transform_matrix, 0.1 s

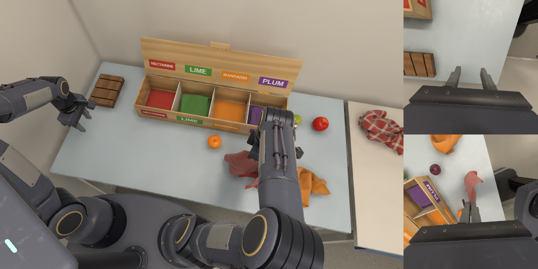R 349 -332 262, 0 0 -100, -95 32 0, 3. L 391 313 183, 0 0 -100, -100 1 0, 46. Base. Camera 40 -208 1003, 42 8 -90, 18 -98 0
right matrix: -0.322 -0.947 -0.002 0.349 -0.947 0.322 0.003 -0.332 -0.002 0.003 -1.000 0.262; gripper: 0.003
left matrix: -0.012 -1.000 0.003 0.391 -1.000 0.012 -0.001 0.313 0.001 -0.003 -1.000 0.183; gripper: 0.046
base: 0.000 0.000 0.000

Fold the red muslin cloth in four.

right matrix: -0.295 -0.956 -0.011 0.352 -0.956 0.295 0.006 -0.329 -0.003 0.012 -1.000 0.287; gripper: 0.005
left matrix: -0.012 -1.000 0.003 0.391 -1.000 0.012 -0.002 0.312 0.002 -0.003 -1.000 0.183
